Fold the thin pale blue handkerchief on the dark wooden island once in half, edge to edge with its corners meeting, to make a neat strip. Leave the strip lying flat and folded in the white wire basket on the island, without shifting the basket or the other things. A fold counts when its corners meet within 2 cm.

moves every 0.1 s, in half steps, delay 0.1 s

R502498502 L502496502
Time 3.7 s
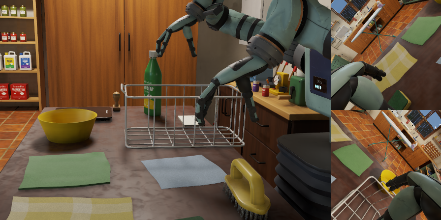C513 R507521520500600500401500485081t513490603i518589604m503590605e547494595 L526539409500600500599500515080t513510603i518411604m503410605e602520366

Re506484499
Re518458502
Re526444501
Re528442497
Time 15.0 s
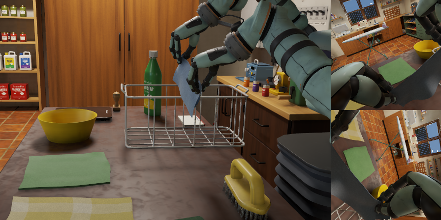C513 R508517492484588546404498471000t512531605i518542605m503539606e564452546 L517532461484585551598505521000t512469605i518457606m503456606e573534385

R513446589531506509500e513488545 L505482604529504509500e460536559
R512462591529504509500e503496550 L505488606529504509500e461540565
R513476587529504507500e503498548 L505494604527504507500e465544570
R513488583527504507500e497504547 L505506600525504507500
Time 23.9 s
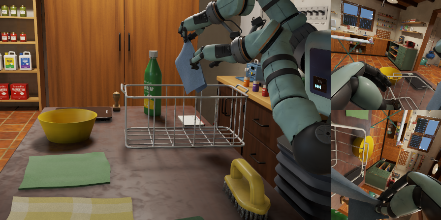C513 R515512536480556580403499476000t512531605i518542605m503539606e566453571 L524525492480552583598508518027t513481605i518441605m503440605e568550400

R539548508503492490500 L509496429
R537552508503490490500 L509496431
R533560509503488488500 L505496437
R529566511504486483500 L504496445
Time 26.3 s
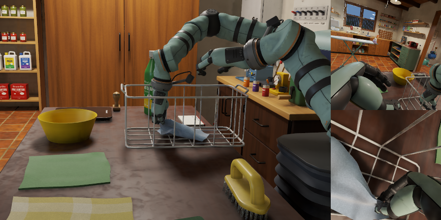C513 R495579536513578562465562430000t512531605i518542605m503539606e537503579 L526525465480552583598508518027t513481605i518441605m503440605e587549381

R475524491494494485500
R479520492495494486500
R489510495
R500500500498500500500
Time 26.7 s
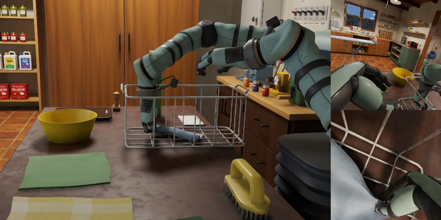C513 R490584534520579559475562425000t512531605i518542605m503539606e534510573 L526525465480552583598508518027t513481605i518441605m503440605e587549381

hold
hold
hold
hold
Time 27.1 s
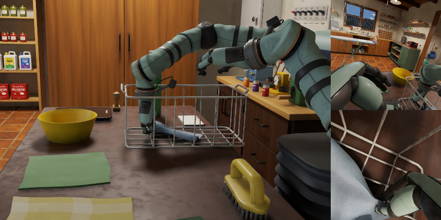C513 R490584534520579558475561425000t512531605i518542605m503539606e534510574 L526525465480552583598508518027t513481605i518441605m503440605e587549381

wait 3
R502494498498500500500t501508498i499496499m501498499
R500492496496500500500t500500499i500504501m500507501
R500490496494500503500t500487500i500518502m500519501
R500486496490500503500t500480499i500527501m500527500
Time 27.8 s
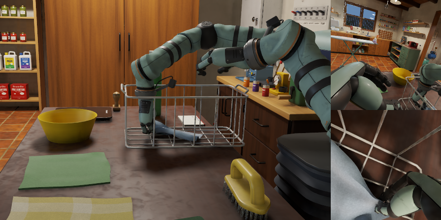C513 R489583533519580557474560424000t512530605i518543606m503542606e535509575 L526525465480552583598508518027t513481605i518441605m503440605e587549381

R499478494488500503500t500481499i500523500m501521499
R502470496486500505500i500514497m501515498
R502454498488504505500i500506498
R502438500492508503500i500503499
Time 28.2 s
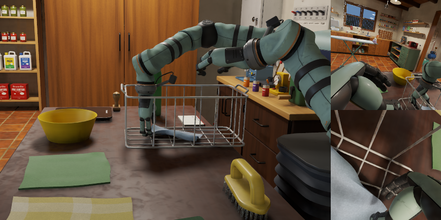C513 R489579532517586549472552419043t512511604i518566606m504567605e536507579 L526525465480552583598508518027t513481605i518441605m503440605e587550381

R504428502492512503500m500501500
R508420503490516503500e516458520
R515416504490518503500e520450522
R523416506490520503500
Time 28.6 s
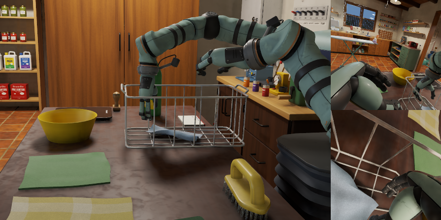C513 R490561532519589540461545419046t512510604i518569605m504569605e540497584 L526525465480552583598508518027t513481605i518441605m503440605e586550381

R531414507490524505500
R535414508490526505500
R541416512490528505500
R543426511490528505500
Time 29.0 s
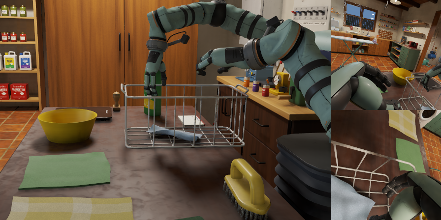C513 R496545533521593531446537424046t512510604i518569605m504569605e549487593 L526525465480552583598508518027t513481605i518441605m503440605e586550381

R529456507494518503500
R510484503
hold
hold
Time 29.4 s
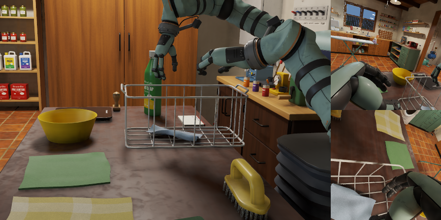C513 R501537534522594525438534429046t512510604i518569605m504569605e552484596 L526525465480552583598508518027t513481605i518441605m503440605e586550381

hold
hold
R506496499
hold
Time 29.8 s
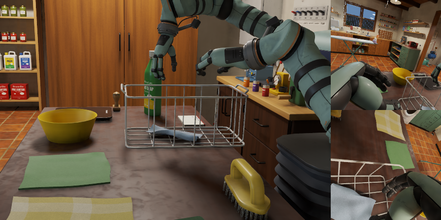C513 R501537534523594525438534429046t512510604i518569605m504569605e552484596 L526525465480552583598508518027t513481605i518441605m503440605e586550381

hold
R502496500
hold
hold
R492516499498488502500t501506500i500495500m500495500
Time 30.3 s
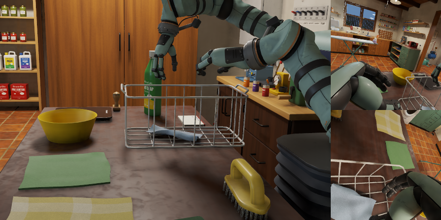C513 R501537534523594525438534429046t512510604i518569605m504569605e552484596 L526525465480552583598508518027t513481605i518441605m503440605e586550381

R482534498496474504500
R478544498494468505500i500495500m500495500
R478550498494466503500t500501500i500499500m499500500
R480558500494468503500t500507499i500495499m500498499
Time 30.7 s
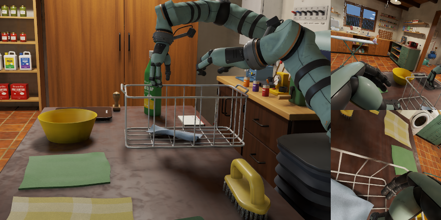C513 R496547533515595526455530416036t513515604i518564605m504564605e548492595 L526525465480552583598508518027t513481605i518441605m503440605e586550381

R480564500494470505500t500500501i500498500m500498500
R484570500496474504500t500505500i500495500e481540490
R488574501496480502500t501514497i500490498m500494499
R494576503496488500500t500499500i500501500m500499500
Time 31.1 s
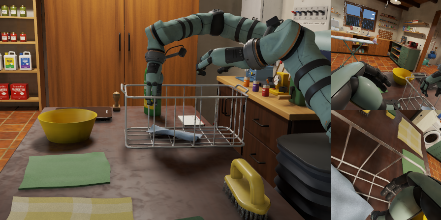C513 R492563533508596525472526408026t513521604i518558605m504561605e544501594 L526525465480552583598508518027t513481605i518441605m503440605e586549381

R498576502
R500568502500498502500m500502501
R502558504
R504544502
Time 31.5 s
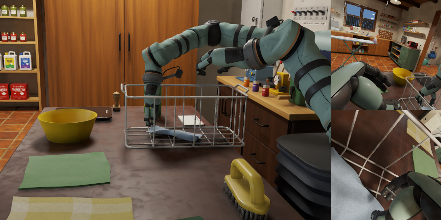C513 R491578534507597525474526407032t513517604i518561605m504561605e543510594 L526525465480552583598508518027t513481605i518441605m503440605e586550381

R504532502
R502516500
R502502500
hold
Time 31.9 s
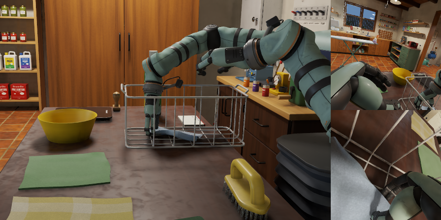C513 R491583534507597525474526407032t513517604i518562605m504562605e542512593 L526525465480552583598508518027t513481605i518441605m503440605e586550381

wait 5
R500498500
hold
hold
R504496500
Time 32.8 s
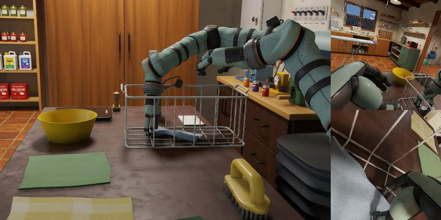C513 R491583534507597525474526407032t513517604i518562605m504562605e542512593 L526525465480552583598508518027t513481605i518441605m503440605e586550381

Rt500506500i500495500m500495500
hold
Ri500495500m500495500
Rt500504500i500495500m500495500
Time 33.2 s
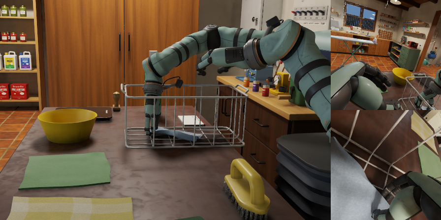C513 R491583534507597525474526407023t513522604i518557605m504557605e542512593 L526525465480552583598508518027t513481605i518441605m503440605e586550381

R502498500t500504500i500495500m500495500
Ri500495500m500495500
Rt500504500i500495500m500495500
Rt500504500i500495500m500495500
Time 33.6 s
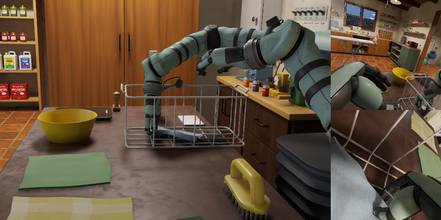C513 R491583534507597525474526407013t513526604i518552605m504551605e542512593 L526525465480552583598508518027t513481605i518441605m503440605e586550381

Rt500504500i500495500m500495500
Rt500504500i500495500m500495500
Rt500504500i500494500m500495500
Rt500505500i500494500m500495500
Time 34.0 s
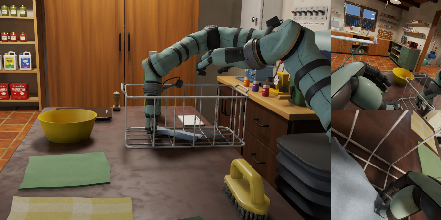C513 R491583534507597525474526407003t513530605i518546606m504546606e542512593 L526525465480552583598508518027t513481605i518441605m503440605e586550381

Rt500505500i500494499m500494500
Rt500505500i500494498m500494500
Rt500506499i500494498m500494499
Rt500509498i499494498m500496498
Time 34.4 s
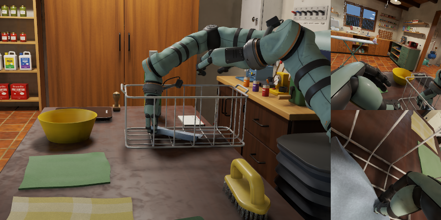C513 R491583534507597525474526407000t513529606i518541605m503542607e542512593 L526525465480552583598508518027t513481605i518441605m503440605e586550381

Rt500511497i499495498m500496497
R502498502
hold
R502498502
hold
